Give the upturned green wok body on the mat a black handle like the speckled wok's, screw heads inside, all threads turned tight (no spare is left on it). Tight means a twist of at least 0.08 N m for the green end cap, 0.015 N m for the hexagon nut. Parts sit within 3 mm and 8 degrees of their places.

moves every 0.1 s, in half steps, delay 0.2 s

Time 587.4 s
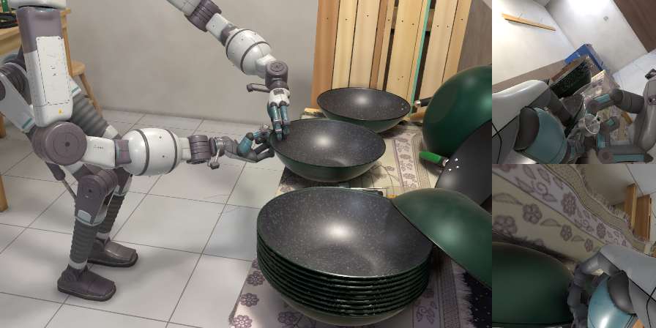C528 R526678640582443505549575544000t518551633i533562634m509555593e380652568 L531680647508586450495551586004t525446652i526406656m504436651e461608778

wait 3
Rt497498500i503504501
Rt495496500i505505501
hold
Rt497498500
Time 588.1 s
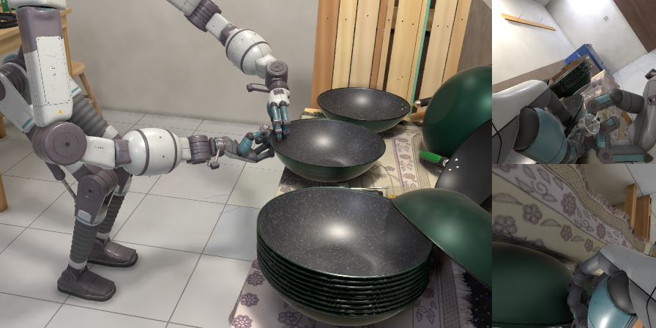C528 R526678640582443505549575544000t517550633i534564635m509555593e380652568 L531680647508586450495551586004t525445652i526406656m504436651e461608778

hold
Rt499500500
Rt500501500
Rt501502500i499498500
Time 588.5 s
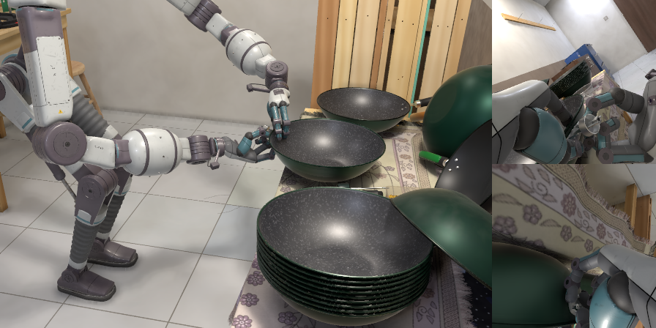C528 R526678640582443505549575544000t513547633i537567635m509555593e380652568 L531680647508586450495551586004t525445652i526406656m504436651e461608778

Rt504504499i497496499
Rt506505499i496495499
hold
Rt503502500 Lm500502499
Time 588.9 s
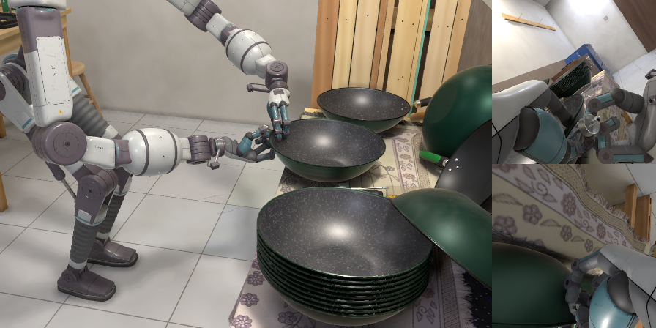C528 R526678640582443505549575544000t515550633i536564634m509555593e380652568 L531680647508586450495551586004t525445652i526406656m504436651e461608778

Ri499500500
hold
hold
hold
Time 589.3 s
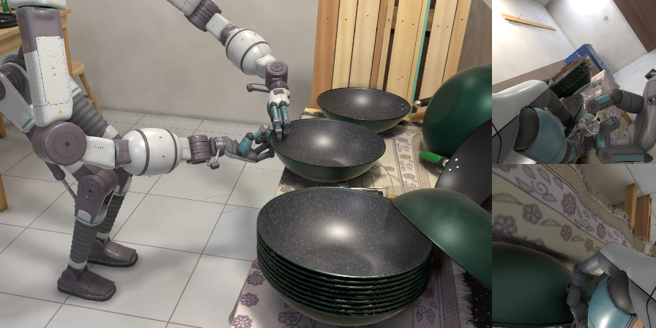C528 R526678640582443505549575544000t518551633i533562634m509555593e380652568 L531680647508586450495551586004t525446652i526406656m504437651e461608778

hold
hold
hold
Rt500502499
Rt498499499i503503500
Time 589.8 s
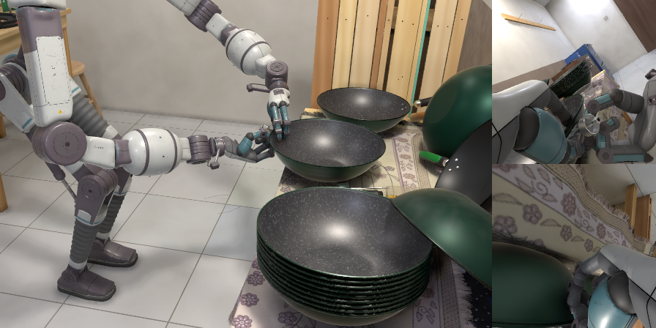C528 R526678640582443505549575544000t518551633i533562634m509555593e380652568 L531680647508586450495551586004t525446652i526406656m504437651e461608778

Rt495497500i505505501
Rt496496500i505505501
Rt499495500i500505500
Rt505494500i496506500
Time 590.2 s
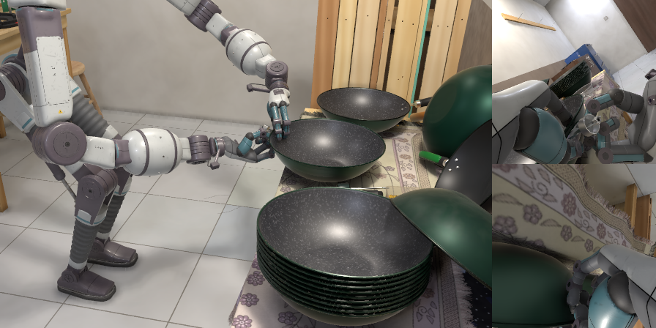C528 R526678640582443505549575544000t514549633i537566635m509555593e380652568 L531680647508586450495551586004t525445652i526406656m504437651e461608778

Rt508494500i492506500
Rt501500500i500501500
Rt500501500i499500500
Rt504499501i495502501m500499500
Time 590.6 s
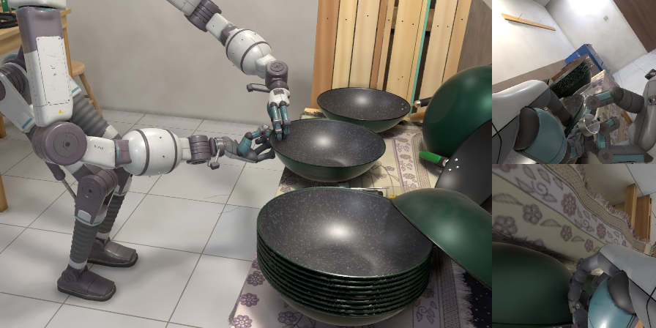C528 R526678640582443505549575544001t520543633i532572635m509555593e380652568 L531680647508586450495551586004t525445652i526406656m504437651e461608778

hold
Rt505498500
Rt502499500i498502500
R500500502
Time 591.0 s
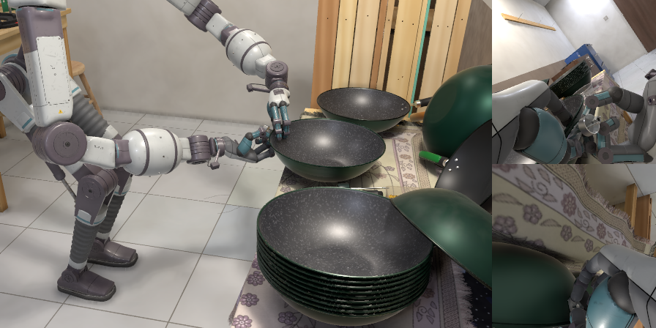C528 R526678640582443505549575544002t523542634i527574636m509554593e380652568 L531680647508586450495551586004t525445652i526406656m504437651e461608778

R501502504
R501502504
hold
hold
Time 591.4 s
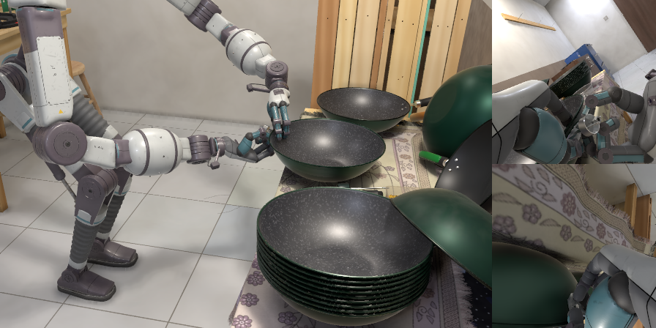C528 R526678640582443505549575544003t524542633i526576636m509554593e380652568 L531680647508586450495551586004t525445652i526406656m504437651e461608778

hold
hold
hold
Rt500502500i500498500
Rt500506500i501495500
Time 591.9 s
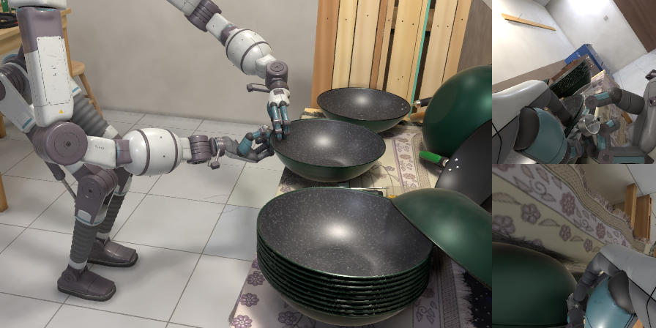C528 R526678640582443505549575544003t524542633i526576636m509554593e380652568 L531680647508586450495551586004t525445652i526406656m504437651e461608778

Ri501495500
Ri501495500
Rt500503500i500495500
Rt500498500i500495500
R500500502t500500499i500498499
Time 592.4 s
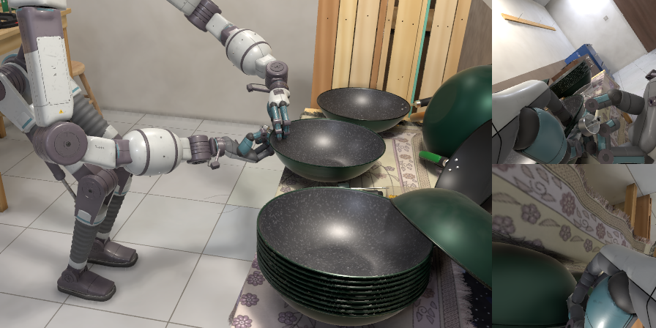C528 R526678640582443505549575544000t524547634i527570636m509554592e380652568 L531680647508586450495551586004t525445652i526406656m504437651e461608778

Rt501501498m500500497
R500500500t501505498i501498498m500499496
hold
Rt500504499m500500496
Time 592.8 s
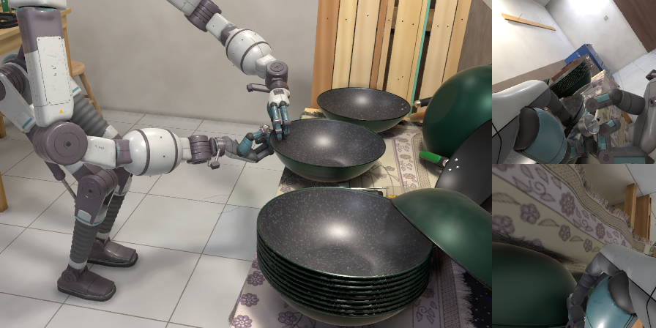C528 R526678641582443505549575544000t524546633i527569636m509554591e380652568 L531680647508586450495551586004t525445652i526406656m504437651e461608778

Rt500503499
hold
Rt500502499
Rt500501500i500499500
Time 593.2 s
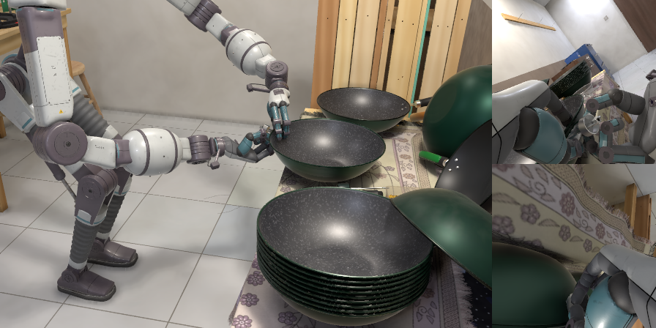C528 R526678641582443505549575544000t524546633i528569636m509554586e380652568 L531680647508586450495551586004t525445652i526406656m504437651e461608778

Rt500499500i500501500m500500501
hold
Rt500498500i500502500
Rt500497500i499504500m500500502
Rt500496500i499505500m500500503
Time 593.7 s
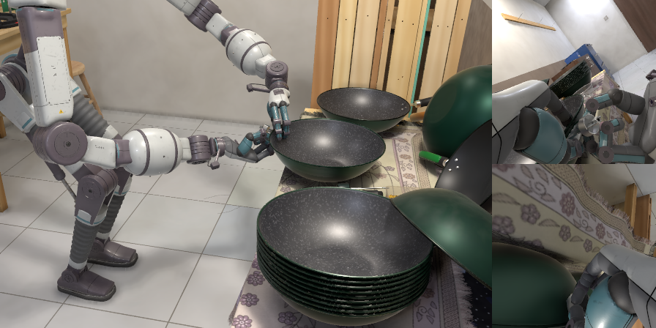C528 R526678641582443505549575544000t524546633i528570636m509554587e380652568 L531680647508586450495551586004t525445652i526406656m504437651e461608778

Rm500500504
Rm500500504
hold
hold
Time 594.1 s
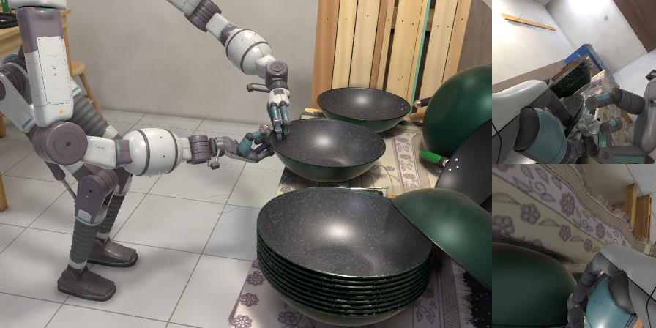C528 R526678641582443505549575544002t524542634i527575636m509554591e380652568 L531680647508586450495551586004t525445652i526406656m504437651e461608778

Ri500500499
hold
R500498502494502501500
R502496502488506502500
R503496504490504502500 Lm500502499
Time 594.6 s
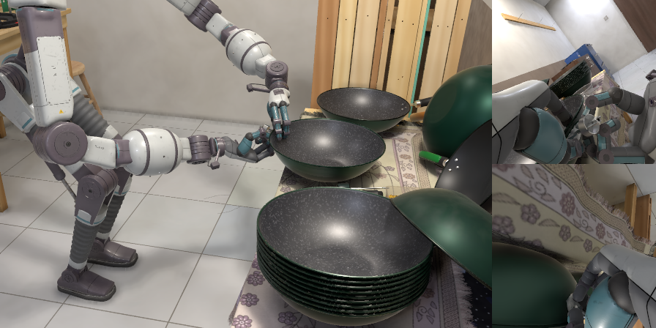C528 R526678641582444506549576542003t524541633i527575635m509554592e379653569 L531680647508586450495551586004t525445652i526406656m504437651e461608778

hold
R502502502 Lt498496499
R504506501
R504506499
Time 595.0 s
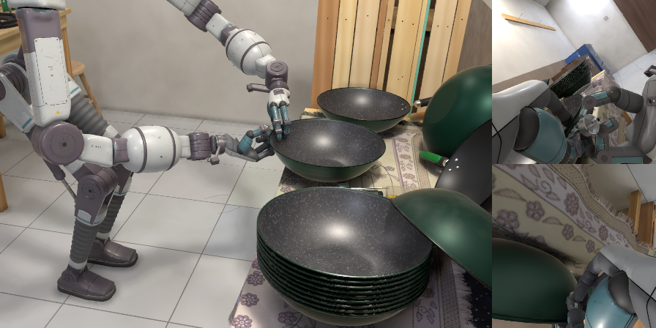C528 R527678641583445507549578538003t524541633i527575635m509554592e376654574 L531680647508586450495551586004t525446652i526406656m503437651e461608778

R502504498
R499502496
R500502498
hold
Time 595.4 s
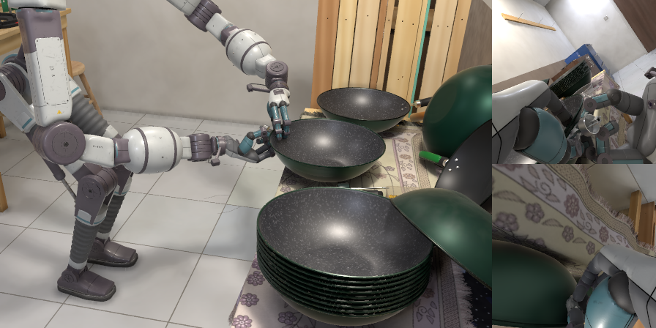C528 R527678641583445507549578538003t524541634i527575635m509554592e377654573 L531680647508586450495551586004t525446653i526406656m503437651e461608778

hold
R502502498
R501504494
R496500493t501501499
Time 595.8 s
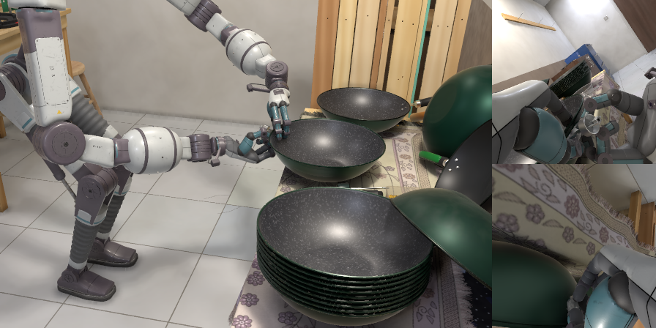C528 R527679641583445507549578538003t524541634i527575635m509554592e378654573 L531680647508586450495551586004t525446653i526406656m503437651e461608778

R495494495
R493490497
R495490497
R498494500
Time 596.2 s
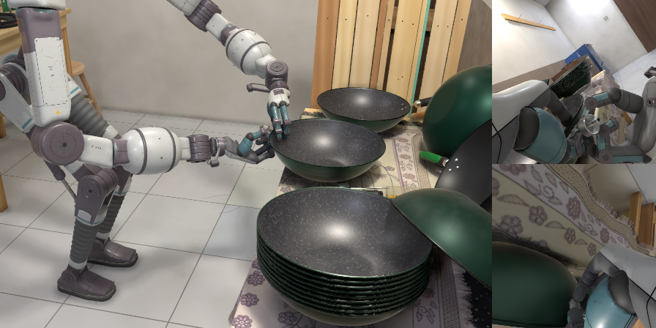C528 R526678639583445507549579538002t524542633i527575635m509554592e376654572 L531680647508586450495551586004t525446653i526406656m503437651e461608778

R499496504
R501498506
hold
R500500500
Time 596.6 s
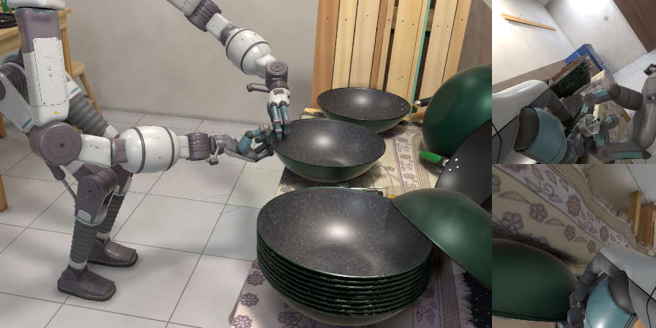C528 R526677640583445507549579538002t524542633i527575635m509554592e375654573 L531680647508586450495551586004t525446653i526406656m503437651e461608778

hold
hold
hold
hold
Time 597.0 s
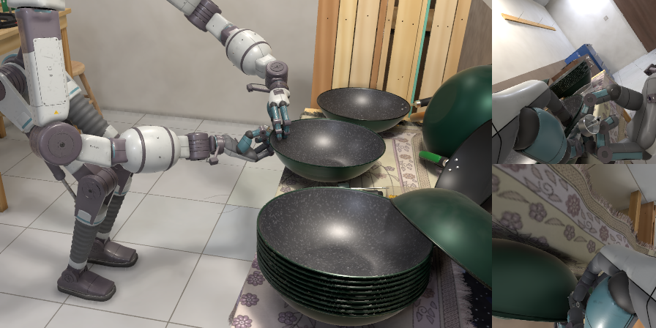C528 R526677640583445507549578538002t524542633i527575635m509554592e375654573 L531680647508586450495551586004t525446653i526406656m503437651e461608778

hold
R503500504t500502500i500497500
R504500507t500501500i500498500
R503502505i500499500
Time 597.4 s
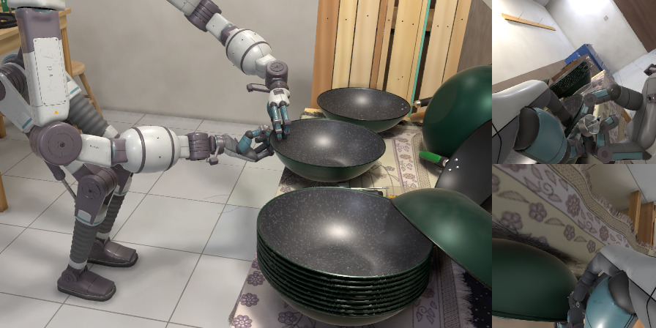C528 R526677640583445507549578538002t525542633i527574635m509554592e376654573 L531680647508586450495551586004t525446653i526406656m503437651e461608778

Ri500499500
R500502500t500503499i501497499m500500499
Rt500505498i501495498m500499496
Rt500499500i500500501m500500501
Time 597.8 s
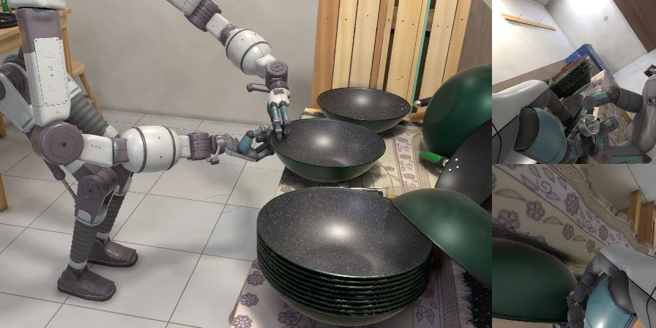C528 R527677641583445507549578538000t525544632i527572635m509554592e376654573 L531680647508586450495551586004t525446653i526406656m503437651e461608778

Rt499499501i499502501
R502502502
R504506501t500500501
R502506500
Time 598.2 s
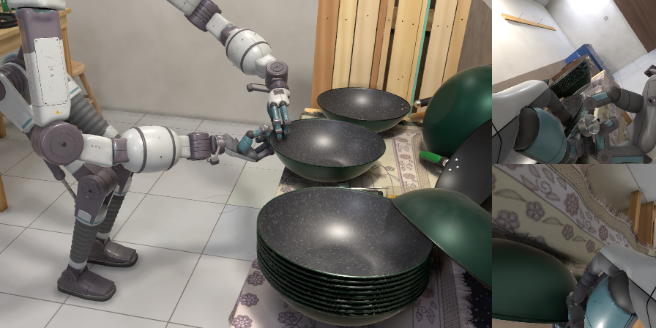C528 R527677641583445507549578538000t524544633i527572635m509554593e376654574 L531680647508586450495551586004t525446653i526406656m503437651e461608778

R501504496
hold
hold
hold
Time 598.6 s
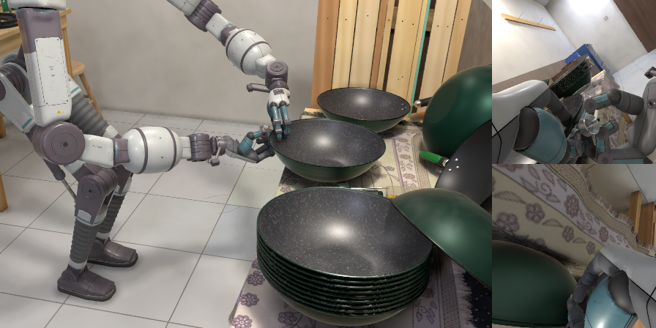C528 R527678641583445507549578538000t524544633i527573635m509554593e377654573 L531680647508586450495551586004t525446653i526406656m503437651e461608778

R500502498
R501504494t500501500
R498500492
R495494495
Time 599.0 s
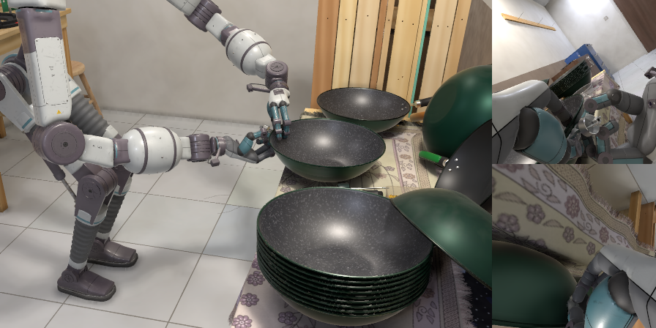C528 R527679640583445507549578538000t524544634i527573635m509554593e377654572 L531680647508586450495551586004t525446653i526406656m503437651e461608778

R493490497t500501500
R495490497
R498494500
R501496504i500499500
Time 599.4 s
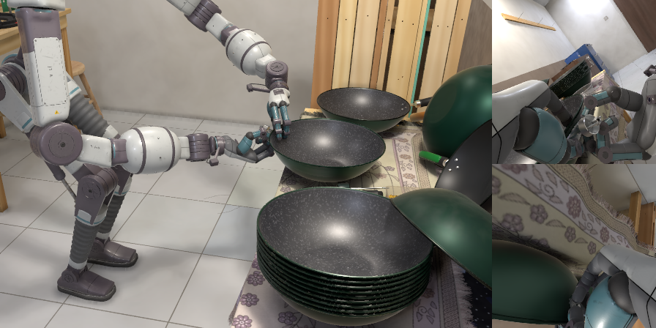C528 R526677639583445507549579538000t524545633i527573635m509554593e375654572 L531680647508586450495551586003t525445653i526406656m503437651e461608778

R501496506
hold
hold
Ri500498500
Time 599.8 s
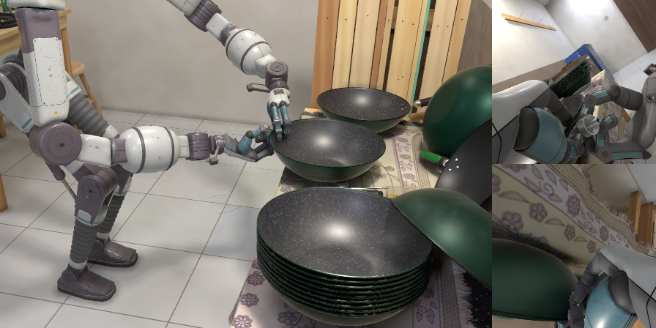C528 R526677640583445507549579538000t524545633i527573636m509554593e375654573 L531680647508586450495551586003t525445653i526406656m503437651e461608778

hold
hold
hold
Ri500499499
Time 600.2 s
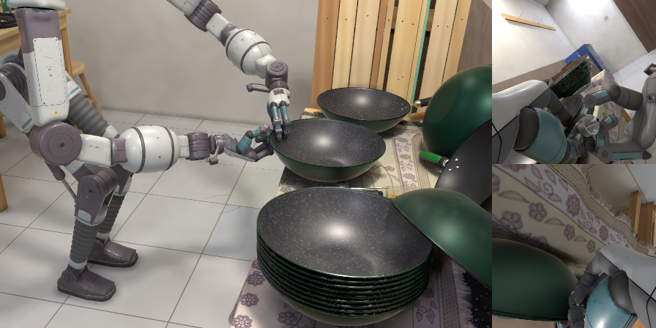C528 R526677640583445507549578538000t524545633i527572636m509554593e375654573 L531680647508586450495551586003t525445653i526406656m503437651e461608778

hold
hold
hold
R500498502
R501498506
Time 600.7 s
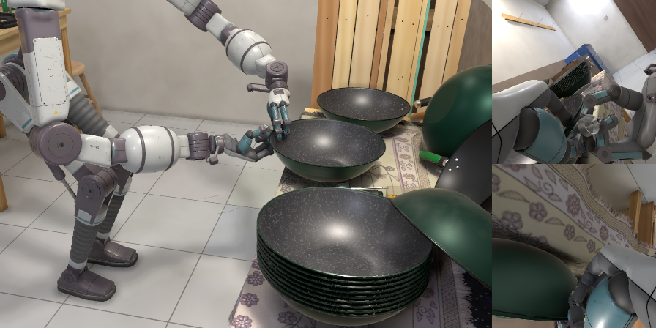C528 R526677640583445507549578538000t524545634i527573635m509554593e375654573 L531680647508586450495551586003t525445653i526406656m503437651e461608778

R504504509
R507510507
R506512501
R503510495
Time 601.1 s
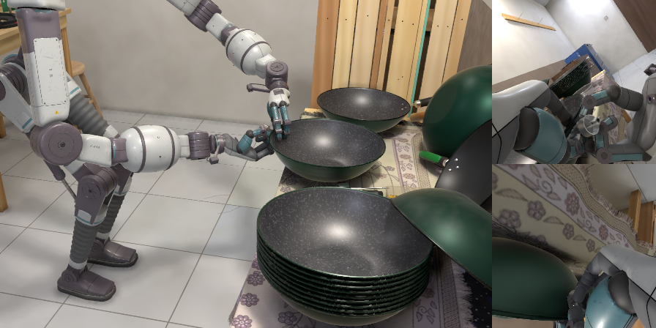C528 R527677641583445507549578538000t524545634i527572635m509554593e377654574 L531680647508586450495551586003t525445653i526406656m503437651e461608778

R500506492i500501500
R500504492
R496496493
R491488494t501501499
